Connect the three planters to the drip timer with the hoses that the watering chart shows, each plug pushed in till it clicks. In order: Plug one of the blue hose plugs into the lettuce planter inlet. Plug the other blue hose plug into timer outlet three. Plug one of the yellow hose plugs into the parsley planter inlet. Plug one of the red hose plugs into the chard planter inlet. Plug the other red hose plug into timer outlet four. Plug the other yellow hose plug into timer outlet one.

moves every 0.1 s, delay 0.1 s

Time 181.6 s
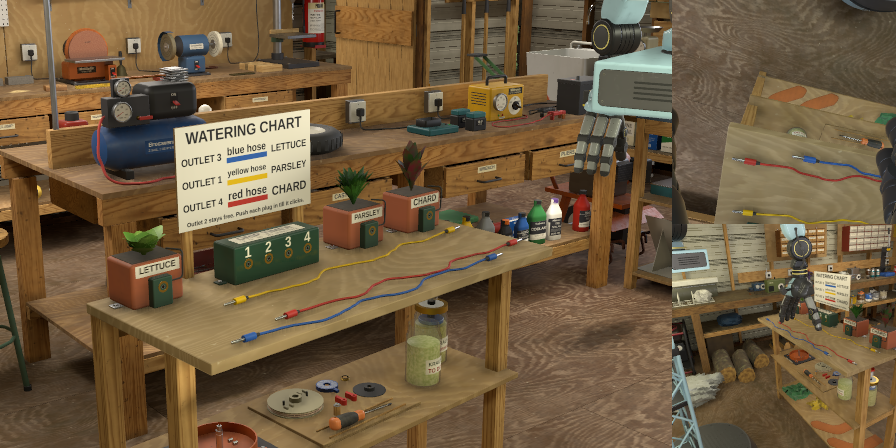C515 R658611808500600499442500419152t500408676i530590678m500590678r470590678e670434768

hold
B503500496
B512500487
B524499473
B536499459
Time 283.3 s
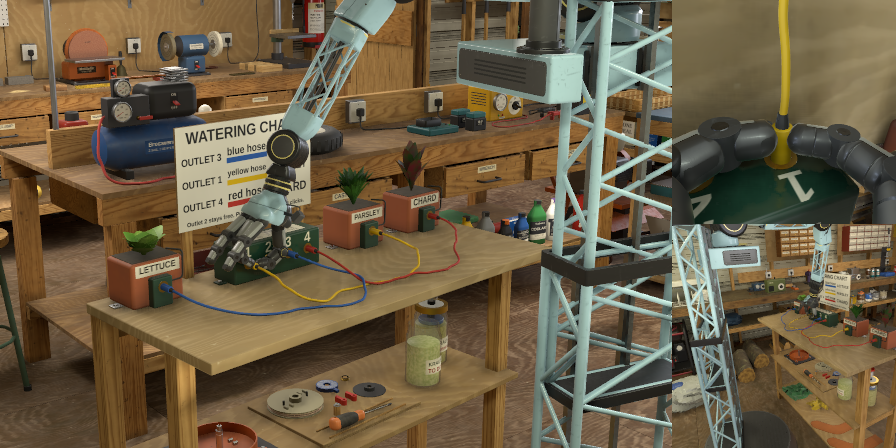C515 R456668783472593474432462437006t500483657i530596676m500512659r470598675e536506814

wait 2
Rt500510494m500482490
R501500499t500501500m500499500
Rt500499500m500499500
Rm500500499
Rt500499499m500500499
hold
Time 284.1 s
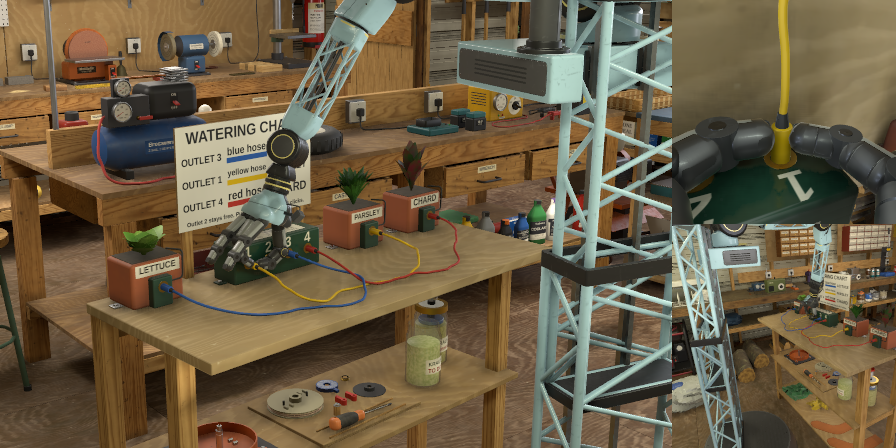C515 R456668783473593474432462437010t500481658i530596676m500514660r470598675e536506814

Rt500496500i500502499m500504500r500502499
Rt500491501i500515492m500510500r500514492
Rt500487500i500520488m500515500r500516490
Rt500488500i500520487m500513500r500515490
Rt500493500i500514489r500513490
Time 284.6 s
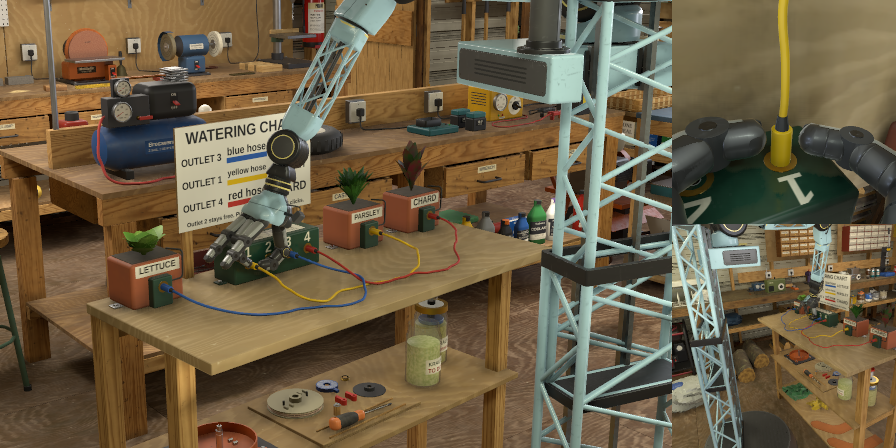C515 R456668782473593474432462437031t500471658i530612667m500526660r470611668e536506814

Rt500498500i500509493r500511491
Ri500505495m500501500
R502496500r500504496
R506489500r500502498
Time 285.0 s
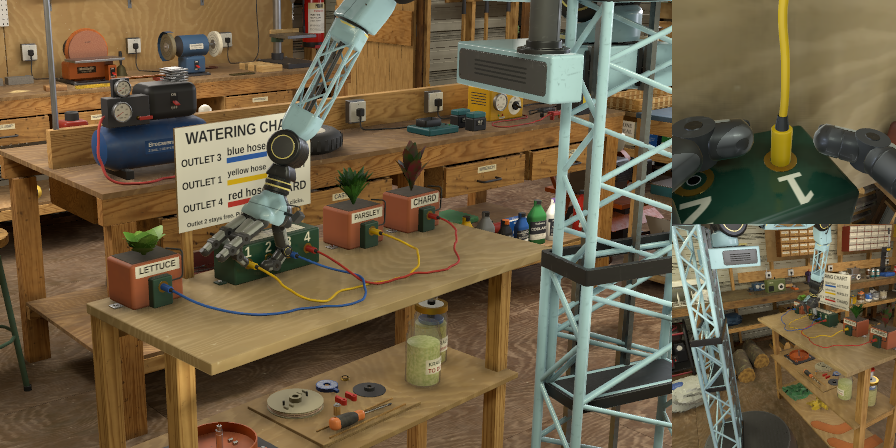C515 R456668782473593474432462437040t500467657i530623658m500531660r470623658e536506814

R512479497501500499500
R517470491503500497500i500501499
R520467481505500494500
R522470472508500492500e470444450
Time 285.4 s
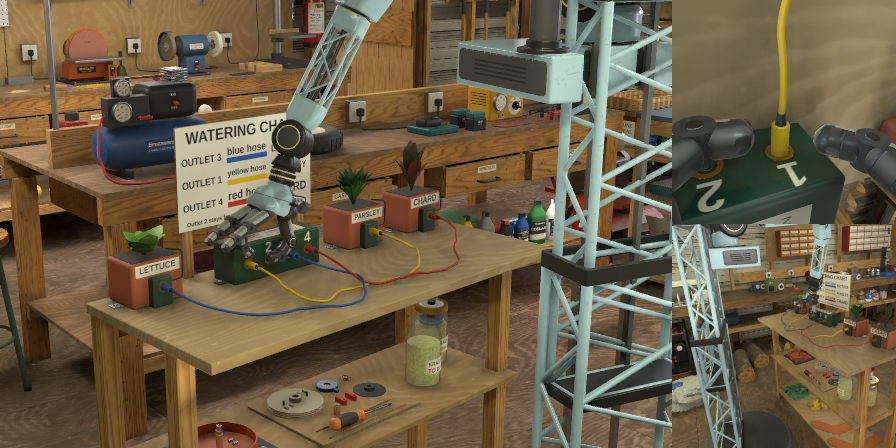C515 R462659780475594476431465436040t500467658i530624657m500531660r470624657e533490808

R523474468510499490500e466448438
R524477467510499489500e467454431
R523479468510500488500e472460431
R523480468510500489500e477467434
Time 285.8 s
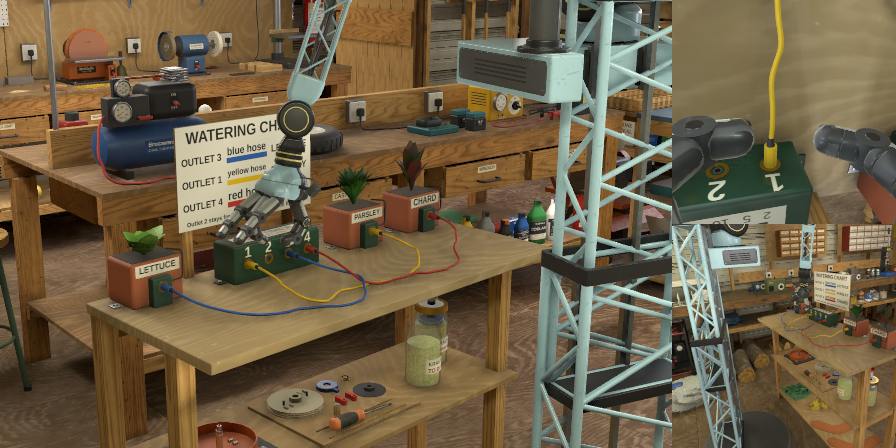C515 R471649768487598488428482433040t500467658i530624657m500531660r470624657e520471784

R522480469509500490500
R520482473507500493500
R515486480505500495500
R509492488
